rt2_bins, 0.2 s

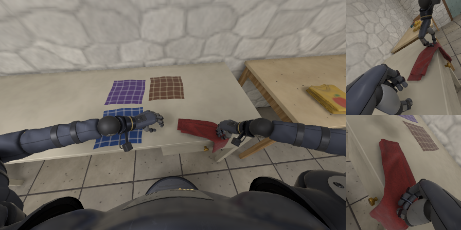R 361 -290 818, -9 -5 -99, 87 48 -11, 4, tips 15 38 124, 21 57 125, 4 56 125, -12 53 122, -28 55 110. L 406 45 890, 16 -33 -93, -42 83 -36, 25, tips 15 -26 124, 21 -66 125, 4 -66 125, -12 -65 122, -28 -68 109. Base. Head -5 55. Camera 122 -6 1393, 57 -5 -82, -9 -100 0

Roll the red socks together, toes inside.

0 128 128 128 128 128 128 244 128 128 128 128 128 128 128 128 128 128 128 128 128 128 128 122 101 119 122 124 115 208 128 126 128 128 130 128 128 131 128 128 131 128 128 131 128 128 128 128 128 128
